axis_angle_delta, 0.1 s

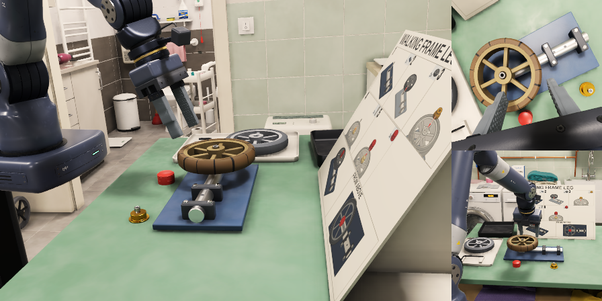R 539 -132 980, 36 2 -93, -1 -100 -3, 60. Base. Camera 869 -825 1170, -33 89 -30, 94 32 -7

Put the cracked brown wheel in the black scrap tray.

position: 1.1 3.2 0.0; rotation: -0.06 -0.45 0.89 9.2
base: 0.0 0.0 0.0
